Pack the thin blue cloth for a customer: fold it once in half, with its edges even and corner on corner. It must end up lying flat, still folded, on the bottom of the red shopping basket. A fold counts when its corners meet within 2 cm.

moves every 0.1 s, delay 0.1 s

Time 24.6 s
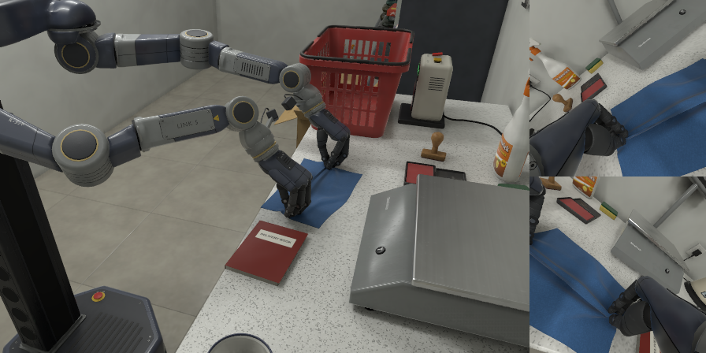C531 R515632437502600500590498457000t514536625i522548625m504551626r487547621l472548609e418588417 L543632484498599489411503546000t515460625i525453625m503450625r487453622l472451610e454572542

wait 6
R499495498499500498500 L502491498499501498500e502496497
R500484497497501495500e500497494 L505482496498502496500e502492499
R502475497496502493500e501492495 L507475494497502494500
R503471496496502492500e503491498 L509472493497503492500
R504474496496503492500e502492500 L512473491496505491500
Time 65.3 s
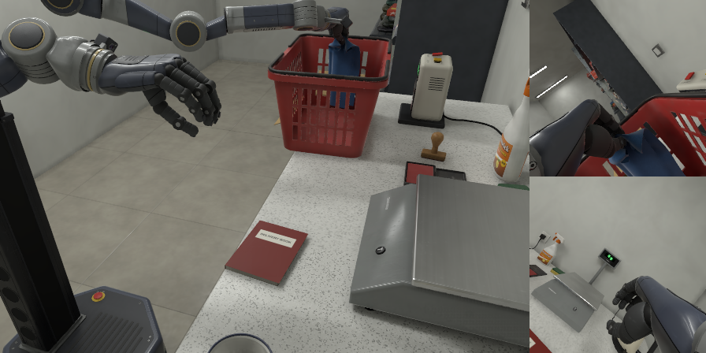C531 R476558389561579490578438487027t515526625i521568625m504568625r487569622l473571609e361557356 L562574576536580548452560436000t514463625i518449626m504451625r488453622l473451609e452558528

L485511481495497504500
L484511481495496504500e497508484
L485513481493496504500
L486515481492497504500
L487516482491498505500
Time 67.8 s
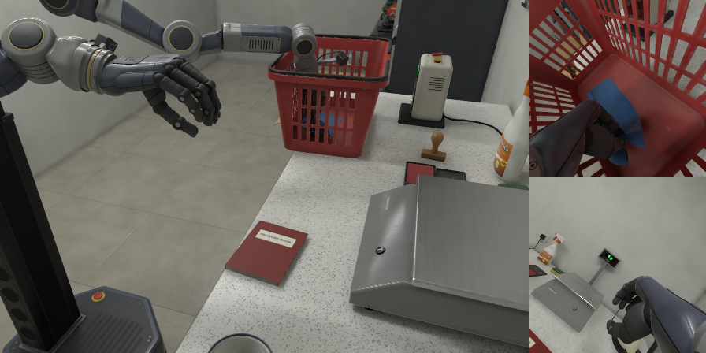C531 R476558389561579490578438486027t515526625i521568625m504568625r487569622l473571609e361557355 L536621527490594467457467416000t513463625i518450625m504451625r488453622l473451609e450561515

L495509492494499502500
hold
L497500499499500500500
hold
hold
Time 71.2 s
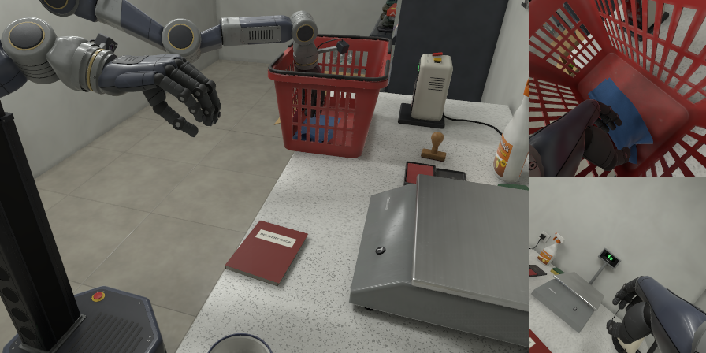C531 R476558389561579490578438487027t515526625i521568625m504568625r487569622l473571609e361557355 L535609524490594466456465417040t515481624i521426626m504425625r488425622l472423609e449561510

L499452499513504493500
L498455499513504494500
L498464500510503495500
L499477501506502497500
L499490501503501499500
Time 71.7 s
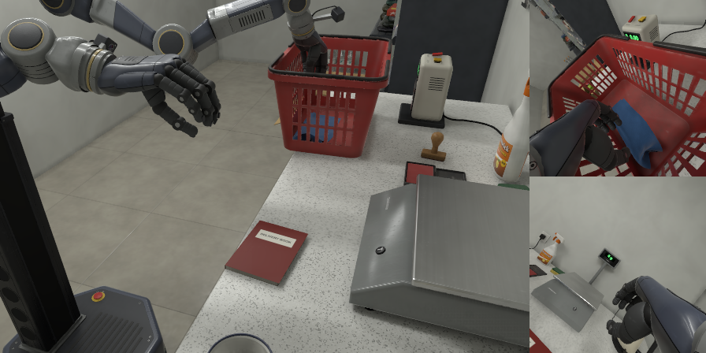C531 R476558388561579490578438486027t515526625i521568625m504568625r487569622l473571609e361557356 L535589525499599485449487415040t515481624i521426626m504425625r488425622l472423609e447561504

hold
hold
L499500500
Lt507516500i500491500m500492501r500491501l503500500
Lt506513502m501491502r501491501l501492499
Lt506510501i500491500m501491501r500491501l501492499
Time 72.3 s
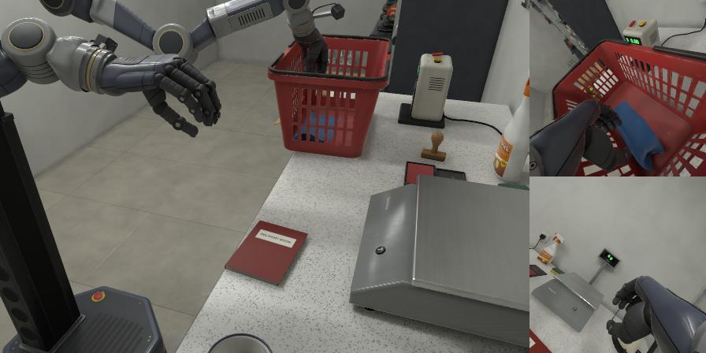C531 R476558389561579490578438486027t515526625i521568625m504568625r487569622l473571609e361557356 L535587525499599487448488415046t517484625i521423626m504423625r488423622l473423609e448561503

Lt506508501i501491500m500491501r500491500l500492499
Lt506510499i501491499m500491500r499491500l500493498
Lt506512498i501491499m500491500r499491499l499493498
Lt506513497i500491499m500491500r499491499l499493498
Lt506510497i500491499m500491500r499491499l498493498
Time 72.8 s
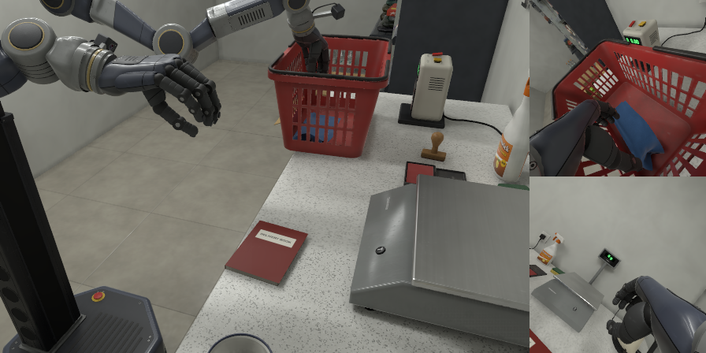C531 R476558389561579490578438486027t515526625i521568625m504568625r487569622l473571609e361557356 L535587525499599487448488415081t527503625i522408625m504408627r487407623l474410607e448561503

Lt507506497i500491498m500491499r500491498l498493497
Lt508502498i500491498m500491499r500491498l498493497
Lt507501498i501491497m500491498r500491498l498493497
Lt506501499i501491497m500491498r499491497l499494497
Lt504500500i501492497m500491498r499491497l499495497
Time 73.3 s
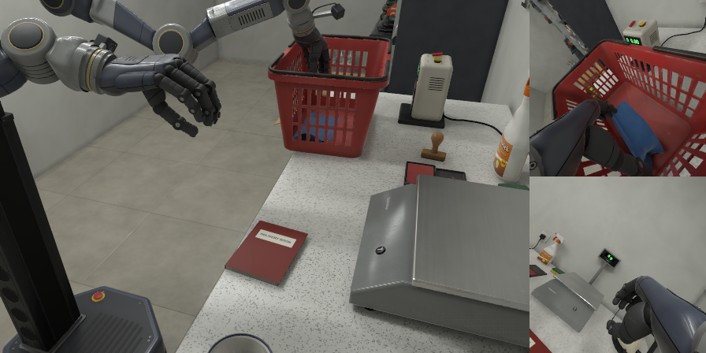C531 R476558389561579490578438486027t515526625i521568625m504568625r487569622l473571609e361557356 L535587525499599487448488415096t539514621i522393622m504393626r487392620l471398603e448561503

Lt504500499i500492496m500491497r499492497l499496498
Lt508499498i500492496m500491497r499493497
L500500501m500493497r500494497
Lm500495499r500495498l499497498
Lt505499499i500498499m500497499
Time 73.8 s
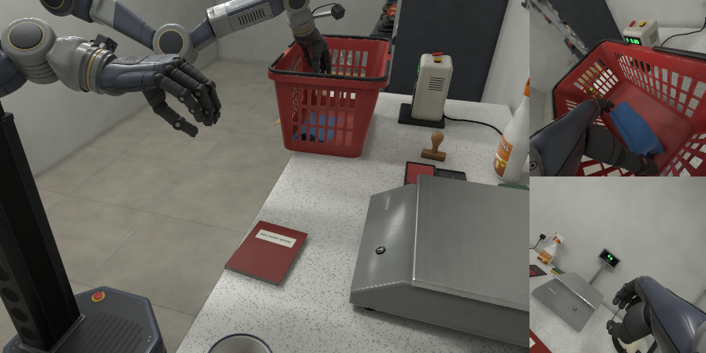C531 R476558389561579490578438486027t515526625i521568625m504568625r487569622l473571609e361557356 L536588525499599487448488415096t549513619i523379617m504378622r485379615l470392600e448561504

Lt506499499m500497500r500497499
Lt507499498i500498499r500497499l500499499
Lt508500497m500498500r500497499
Lt508500497
Lt507500497i500498499l500501501
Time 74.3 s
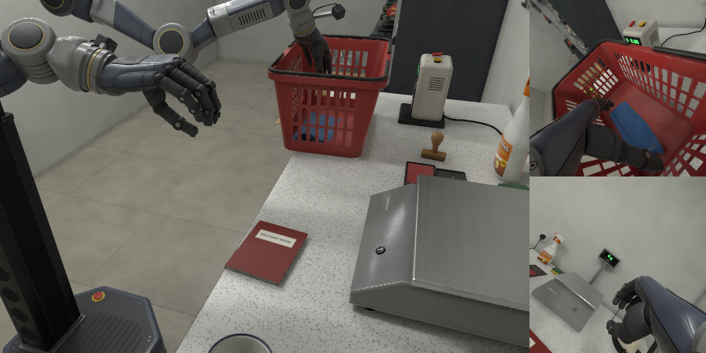C531 R476558389561579490578438486027t515526625i521568625m504568625r487569622l473571609e361557356 L536588525499599487448488415096t560513616i523377615m504373621r485372613l469389597e448561504

Lt508500496
Lt508499496l500500501
Lt507499496l500499499
Lt507488500i501497498m500499499
Lt520455491i502493494m500492496r499497498l499497498
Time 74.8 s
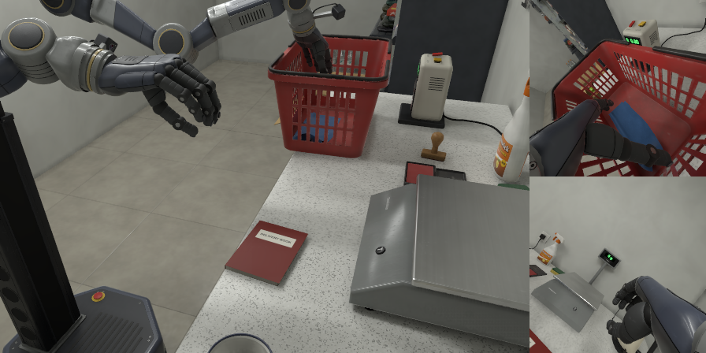C531 R476558389561579490578438486027t515526625i521568625m504568625r487569622l473571609e361557356 L536588525499599487448488415096t571512610i523375614m504373621r485372613l469390599e448561504

Lt513419477i503485487m500487492r499492494l497496497
Lt480404467m500478485r498490492l493491491
Li502489488m500485489r498487488l493490490
Lt474468487m500491491r498492492l494492491
Lt489490495m500496495r499495494
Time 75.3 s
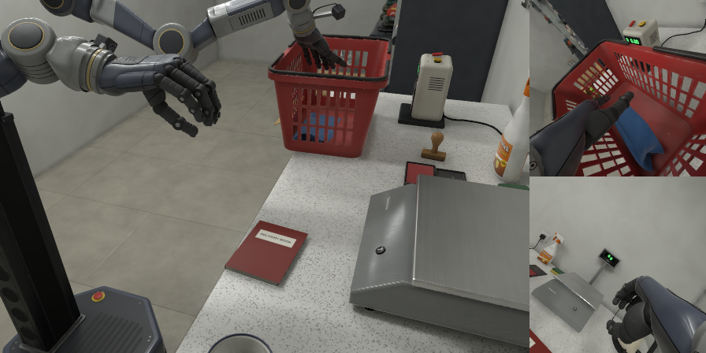C531 R476558389561579490578438486027t515526625i521568625m504568625r487569622l473571609e361557356 L536588525499599487448488415038t571408580i526360602m504351607r483360603l464383593e448561504

Lt492495498l498497497
Lt494497500
L497501497497499501500
L496502493493499502500t498499499l500499498
L495503488489498504500t499499499l500499498
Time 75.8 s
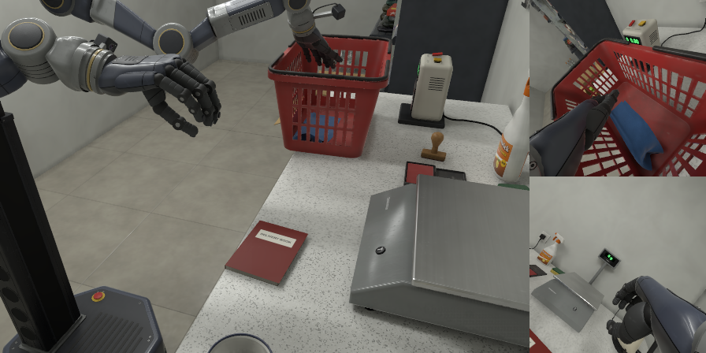C531 R476558389561579490578438486027t515526625i521568625m504568625r487569622l473571609e361557356 L535588524498599485449486415029t556397576i526360601m504347602r482355597l460378587e448560504

L493504483486497505500
L492505482485497506500
L492505481484497506500
L492506482484497506500
L492507483485497506500t501500500
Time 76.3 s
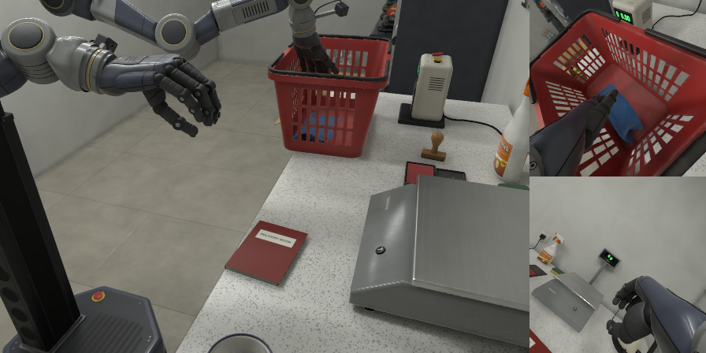C531 R476558389561579490578438486027t515526625i521568625m504568625r487569622l473571609e361557356 L532591513490590457456457421028t555396575i526360601m504347602r482355597l460377585e450555504

L493508484485497506500
L493510484484497506500t501500500
L493512486485496507500t499500500
L494513487485496507500t499500500
L494514489486497506500
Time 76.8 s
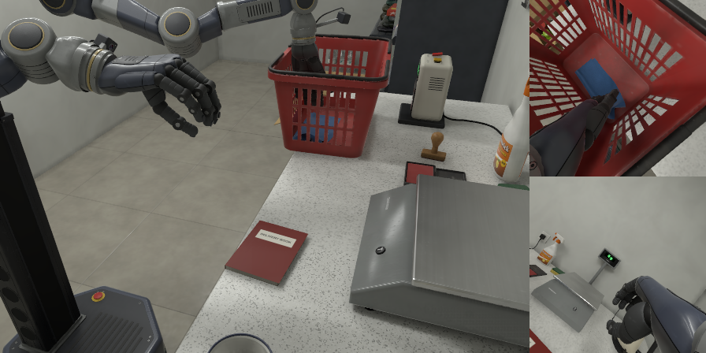C531 R476558389561579490578438486027t515526625i521568625m504568625r487569622l473571609e361557356 L528596503483571432469431435028t556396574i526360601m504347602r482355597l460377585e451553507

L495515492489498505500
L497516495493499503500
L498516499496499502500
L498514502
L499511504501500499500
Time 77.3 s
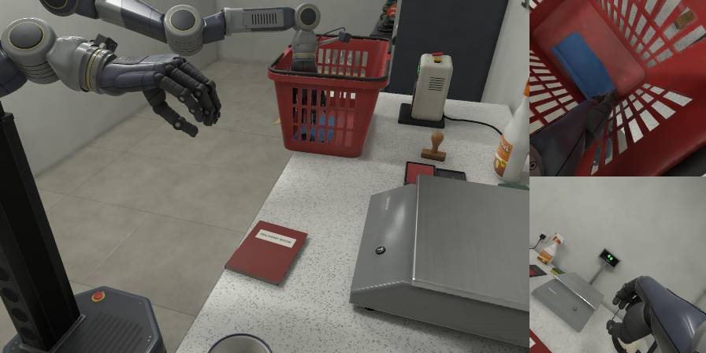C531 R476558389561579490578438486027t515526625i521568625m504568625r487569622l473571609e361557356 L527604499480559421476419446028t556396574i526360601m504347602r482355597l460377585e452554511

L499509504503500498500
L499508504504500498500
L499508504504500498500
L500508505503500499500
L500508505503500499500
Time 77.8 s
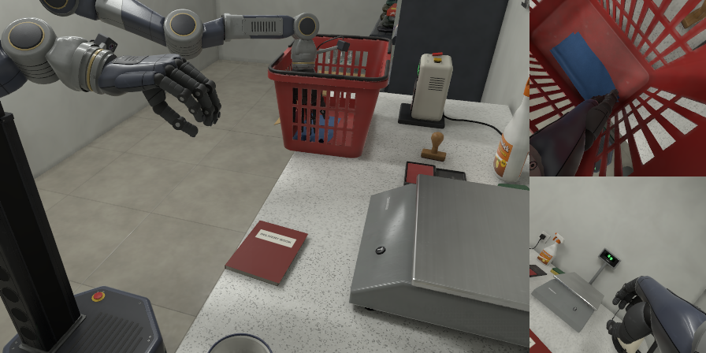C531 R476558389561579490578438486027t515526625i521568625m504568625r487569622l473571609e361557356 L528609501482563424474423442028t556396574i526360601m504347602r482355597l460377585e451556512

L500507506503500498500
L499507505503500498500
L499507504503500499500
L499507504502500499500
L499506504502500499500
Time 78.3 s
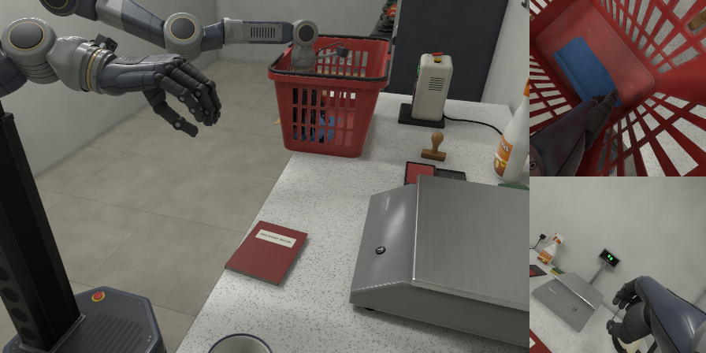C531 R476558389561579490578438486027t515526625i521568625m504568625r487569622l473571609e361557356 L528614504483567428472426438028t556396574i526360601m504347602r482355597l460377585e451558512

L499504503
hold
hold
hold
L498498497498499500500m501500500
L497496494496499501500
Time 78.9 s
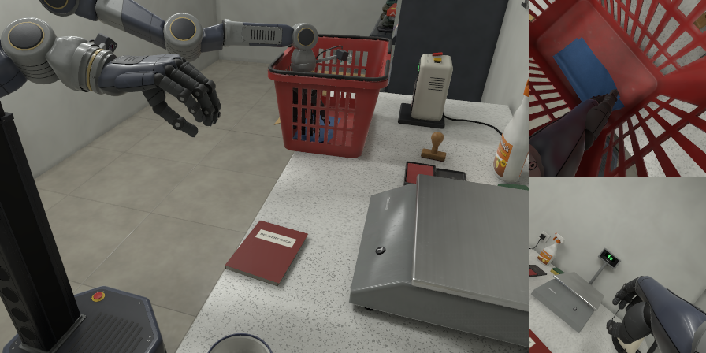C531 R476558389561579490578438486027t515526625i521568625m504568625r487569622l473571609e361557356 L529616505484569429472428437028t556396574i526359601m504347602r482355597l460377585e451558513

L497496493495500502500
L497496493495500502500
L497495493494499501500
L496495493494499502500
L495496494495500502500
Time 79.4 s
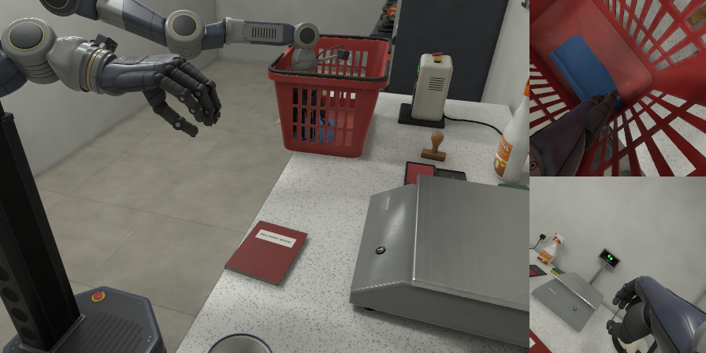C531 R476558389561579490578438486027t515526625i521568625m504568625r487569622l473571609e361557356 L528614501483562423474422443028t556396574i526359601m505347602r482355597l460377585e451557514

L496496495496500501500m499500500
hold
L498499500499500500500
hold
hold
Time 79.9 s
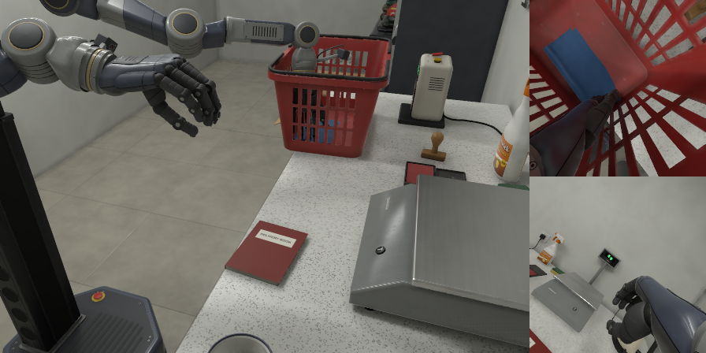C531 R476558389561579490578438486027t515526625i521568625m504568625r487569622l473571609e361557356 L528613499482557420476418448028t556396574i526359601m504347602r482355597l460377585e452556515

L497499500
Li500497496
L498500501501500500500
L499502504502500499500
L500502507504500499500
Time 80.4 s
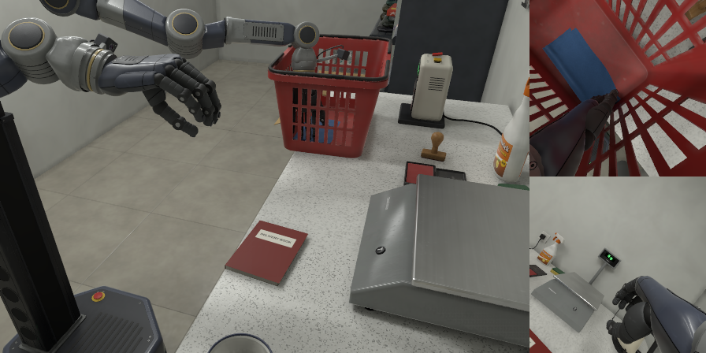C531 R476558389561579490578438486027t515526625i521568625m504568625r487569622l473571609e361557356 L528613499482558420476419447028t556396574i526359600m504347602r482355597l460377585e452556514

L499503507505501499500
L499503506504501498500
L499502506504501498500m500499500
L499502505503500499500
hold
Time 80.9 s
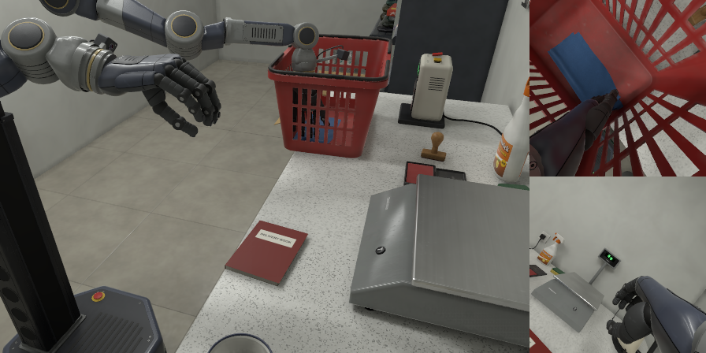C531 R476558389561579490578438486027t515526625i521568625m504568625r487569622l473571609e361557356 L528615502482565426473424440029t556396574i526359600m504346602r482355597l460377585e451557514

L498500501500500500500m500500499
Lm500499498
Lm500499498
Lm500500498
L498500501500500500500m500499498
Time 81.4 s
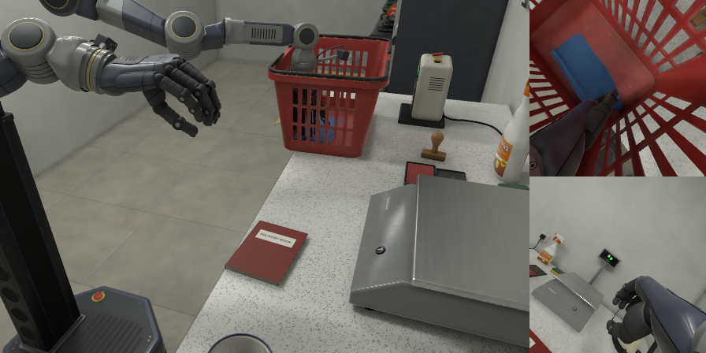C531 R476558389561579490578438486027t515526625i521568625m504568625r487569622l473571609e361557356 L529615503483566427473425439027t556396574i526359600m505349605r482355597l460377585e451557514

L499501504502500499500m500499497
L500502506503500498500m500498496
L501503508503500498500m500494489
L500503508504500498500m499493488
L500503509504500499500m499494488
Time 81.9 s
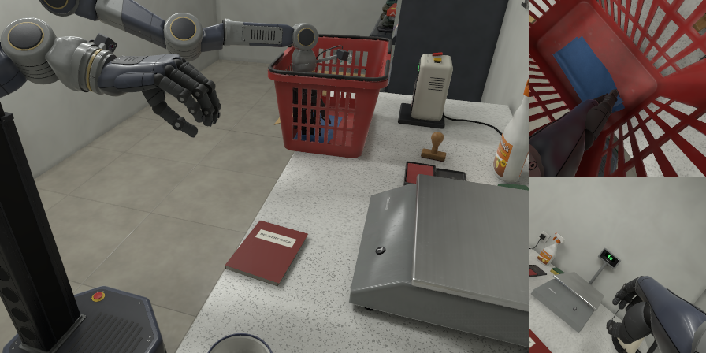C531 R476558388561579490578438486027t515526625i521568625m504568625r487569622l473571609e361557356 L530617506485570430471429435028t556396574i526359600m505347602r482355597l460377585e451558513

L501502507504500499500m499500500
L501501507504500498500m500502504
L499499505m500502505
L498495502501500499500m500502504
L498492499499499500500
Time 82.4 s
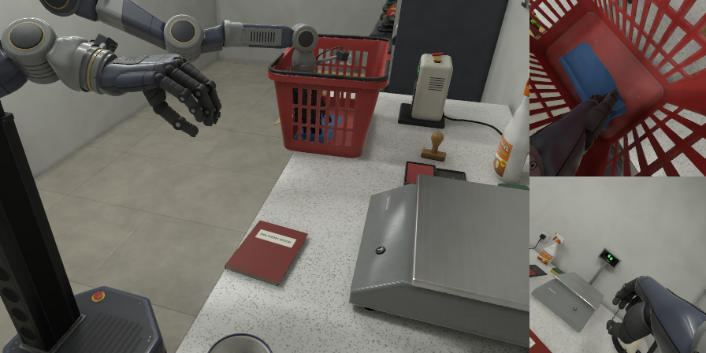C531 R476558389561579490578438486027t515526625i521568625m504568625r487569622l473571609e361557356 L531617509486575435469434431029t556396574i526359600m504346600r482355597l460377585e450559513

L498494495497499500500
L499495493496499500500
L499496492495499501500
L500495492495499501500
L499496493495499501500
